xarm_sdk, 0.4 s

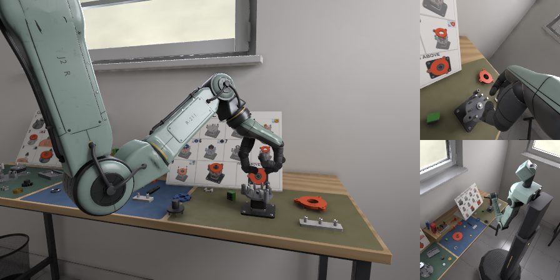R 499 -239 887, 0 0 -100, 49 -87 0, 7, tips 22 37 129, 24 75 131, 8 52 90, -14 48 80. Base. Camera -147 -389 1096, 89 42 -17, 43 -90 -1
arm.set_servo_cartesian([498.7, -239.0, 887.3, 180.0, 0.2, 29.2])
arm.set_gripper_position(54)
arm.move_thumb(22.2, 37.1, 128.6)
arm.move_index(23.5, 75.1, 131.1)
arm.move_middle(8.1, 52.0, 89.5)
arm.move_ring(-13.6, 48.1, 79.7)
base.move(0.0, 0.0, 0.0)

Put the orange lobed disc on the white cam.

arm.set_servo_cartesian([498.7, -239.0, 929.2, 180.0, 0.1, 29.2])
arm.move_thumb(22.0, 37.0, 128.4)
arm.move_index(23.4, 75.0, 131.0)
arm.move_middle(8.0, 52.0, 89.8)
arm.move_ring(-13.6, 48.1, 79.9)
base.move(0.1, 0.0, 0.0)
